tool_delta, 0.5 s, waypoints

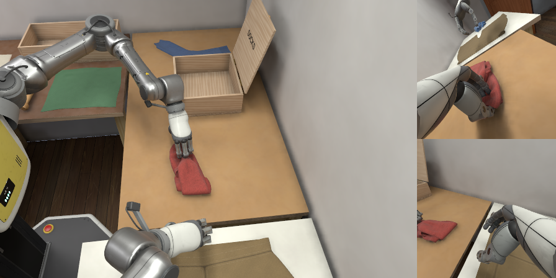R -53 766 347, -7 88 46, 99 0 15, 53, tips 13 16 134, 25 85 135, 6 85 135, -11 86 131. L -95 880 697, 2 100 -4, -34 5 94, 28, tips 15 -28 134, 25 -72 135, 7 -71 134, -12 -67 132. Base. Camera 1697, 1 76 65, 100 -1 0

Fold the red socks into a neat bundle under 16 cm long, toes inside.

R500500500500500500501t500500500i500500500m500500500r500499500 L500494502499500500487t501494500i500508500m500506500r500511500 B500500500
